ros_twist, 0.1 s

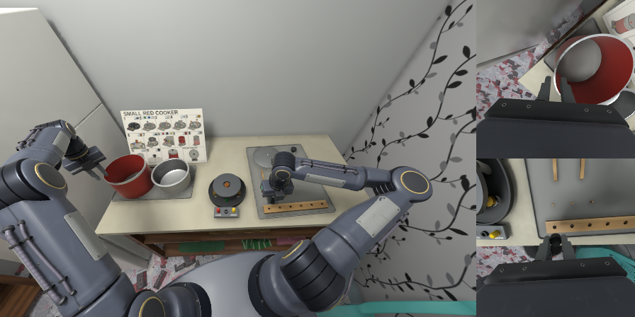R 325 -239 900, 0 -1 -100, -13 -99 1, 22. L 578 437 965, -1 0 -100, 55 -83 0, 18. Base. Head -14 47. Camera 50 -20 1503, 66 -17 -74, -25 -97 0

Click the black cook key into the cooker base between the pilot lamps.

right_twist: {linear: {x: 0.037, y: 0.231, z: 0.010}, angular: {x: 0.02, y: -0.01, z: 0.83}}
right_gripper: {position: 0.000}
left_twist: {linear: {x: 0.000, y: 0.000, z: 0.000}, angular: {x: 0.00, y: 0.00, z: 0.00}}
left_gripper: {position: 0.018}
cmd_vel: {linear: {x: 0.000, y: 0.000}, angular: {z: 0.00}}
head: {pan: 0.00, tilt: 0.00}
